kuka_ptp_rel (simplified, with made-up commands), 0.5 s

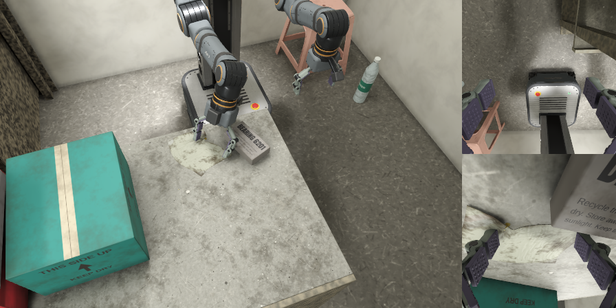R joints 46 -4 59 -23 -91 53, 679 -260 789, 23 -33 -91, 81 59 -1, 97. L joints 45 -16 70 -13 -115 6, 596 96 829, 0 0 -100, 0 -100 0, 106. Torso joints 607. Camera 1212 -388 1590, -52 18 -84, 32 95 1

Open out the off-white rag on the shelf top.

R: PTP_REL {A1 0.04, A2 -0.02, A3 -0.11, A4 -0.01, A5 0.06, A6 0.04}
R: GRIP(95.4)
